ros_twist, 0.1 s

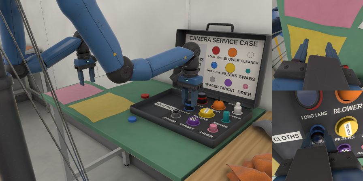R 543 -308 57, 0 0 -100, 1 -100 0, 35. L 336 180 104, 0 0 -100, 100 0 0, 51. Base. Camera -256 -894 498, 61 71 -36, 74 -67 -6

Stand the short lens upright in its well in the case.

right_twist: {linear: {x: 0.001, y: -0.001, z: -0.019}, angular: {x: 0.00, y: 0.00, z: 0.00}}
right_gripper: {position: 0.000}
left_twist: {linear: {x: 0.000, y: 0.000, z: 0.000}, angular: {x: 0.00, y: 0.00, z: 0.00}}
left_gripper: {position: 0.051}
cmd_vel: {linear: {x: 0.000, y: 0.000}, angular: {z: 0.00}}
